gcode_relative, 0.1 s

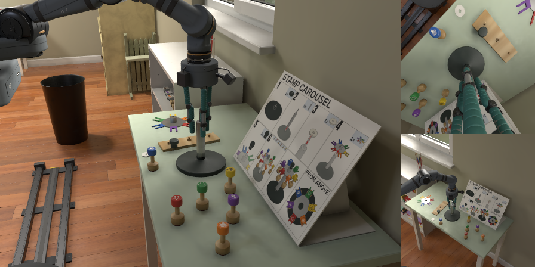R 658 -139 117, 1 -1 -100, -4 100 -1, 33. Camera 406 -1123 570, 23 88 -42, 97 -25 -1

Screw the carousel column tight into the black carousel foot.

G91 G1 X0.1 Y0.4 Z-0.1 A0.1 B-0.1 C11.8 S33.1
